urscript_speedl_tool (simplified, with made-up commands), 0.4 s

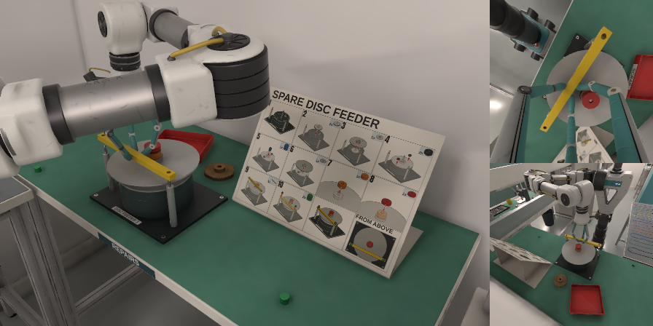R -248 466 832, -4 100 3, 62 0 79, 22, tips 0 -19 200, 14 9 199, -14 8 199. Base. Camera 627, 0 51 86, 100 0 0

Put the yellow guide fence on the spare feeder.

speedl(in_tool([0.001, 0.000, 0.007, 0.00, 0.00, 0.00]), a=5)
rq_move(245)
set_thumb([0.000, 0.000, 0.000])
set_index([0.000, 0.000, 0.000])
set_middle([0.000, 0.000, 0.000])
set_base([0.000, 0.000, 0.000])
